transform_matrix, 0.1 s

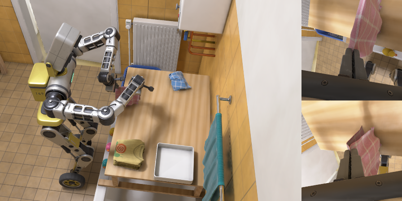R 496 70 999, -3 48 -88, -8 -88 -47, 2. L 358 82 999, 26 44 -86, -8 -88 -47, 2. Base. Camera 545 -1208 2484, 2 62 -78, 100 2 4
right matrix: 0.997 -0.079 -0.027 0.496 -0.057 -0.878 0.475 0.070 -0.061 -0.472 -0.879 0.999; gripper: 0.002
left matrix: 0.961 -0.079 0.264 0.358 -0.192 -0.879 0.436 0.082 0.198 -0.470 -0.860 0.999; gripper: 0.002
base: 0.000 0.000 0.000

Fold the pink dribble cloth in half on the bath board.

right matrix: 0.996 -0.080 -0.029 0.495 -0.055 -0.865 0.498 0.056 -0.064 -0.495 -0.867 0.980; gripper: 0.000
left matrix: 0.960 -0.076 0.270 0.357 -0.197 -0.866 0.459 0.067 0.199 -0.494 -0.847 0.980; gripper: 0.001
